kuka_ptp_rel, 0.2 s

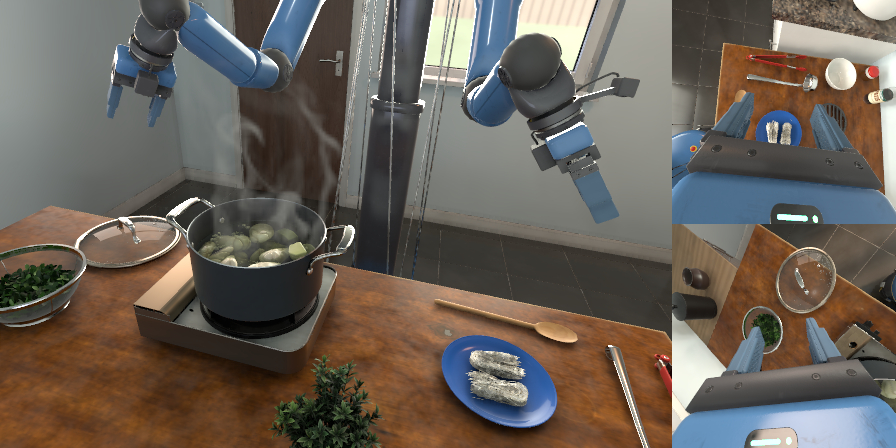R joints 12 34 86 -35 -113 -71, 579 -440 379, -7 -52 -85, -69 64 -33, 60. L joints 2 31 86 -39 -103 -111, 624 376 364, 12 62 -77, 99 -11 6, 80. Torso joints 817. Camera 1224 124 594, -85 -19 -49, -25 97 6

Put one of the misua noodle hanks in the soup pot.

R: PTP_REL {A1 3.12, A2 1.07, A3 -4.14, A4 -5.89, A5 -0.05, A6 -11.47}
L: PTP_REL {A1 -5.45, A2 3.38, A3 -8.82, A4 -5.56, A5 -1.36, A6 7.55}
